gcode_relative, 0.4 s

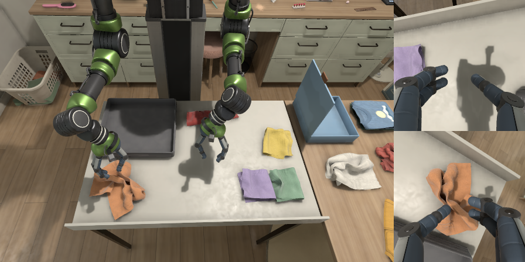R 498 -226 126, 38 -2 -92, 50 -84 22, 28, tips 0 -23 145, 12 23 146, -12 22 146. L 447 128 125, 50 0 -87, -22 -97 -13, 38, tips 0 28 146, 12 -27 146, -12 -27 146. Base. Camera 828 35 868, -55 5 -83, 4 100 3

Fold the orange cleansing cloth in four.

T1 G91 G1 X4.1 Y-9.7 Z-2.8 A-7.4 B0.3 C14.4 S29.5
